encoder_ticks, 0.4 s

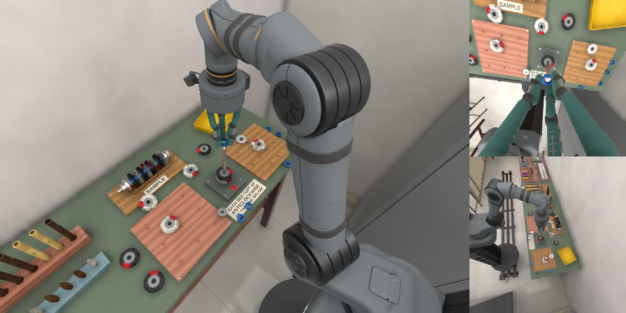R joints -12 30 17 88 -27 90 83, 547 -81 224, 0 0 -100, 78 -62 0, 23. Torso joints 761. Base. Camera 252 240 726, 37 -47 -80, -77 -64 2
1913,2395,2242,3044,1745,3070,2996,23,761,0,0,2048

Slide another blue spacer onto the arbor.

1908,2399,2252,3056,1750,3049,3006,18,761,0,0,2048
